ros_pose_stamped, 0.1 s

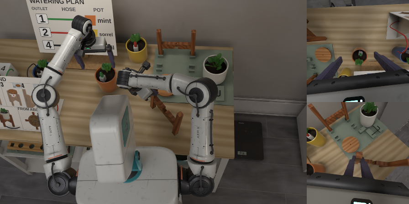R 473 -69 196, 33 -32 -89, -80 -60 -9, 21. L 583 176 252, 0 0 -100, 0 100 0, 128. Base. Camera -232 -167 1354, 49 7 -87, 1 -100 -8
right_pose: {position: {x: 0.4732, y: -0.0685, z: 0.1961}, orientation: {x: 0.864, y: -0.444, z: 0.227, w: 0.067}}
right_gripper: {position: 0.0213}
left_pose: {position: {x: 0.5834, y: 0.1761, z: 0.2519}, orientation: {x: 0.001, y: -1.000, z: 0.000, w: 0.000}}
left_gripper: {position: 0.1280}
base: {forward: 0.0000, left: 0.0000, turn_left: 0.000}

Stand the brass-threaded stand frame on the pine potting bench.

right_pose: {position: {x: 0.4723, y: -0.0694, z: 0.1726}, orientation: {x: 0.866, y: -0.419, z: 0.247, w: 0.116}}
right_gripper: {position: 0.0000}
left_pose: {position: {x: 0.5830, y: 0.1761, z: 0.2523}, orientation: {x: 0.001, y: -1.000, z: 0.000, w: 0.000}}
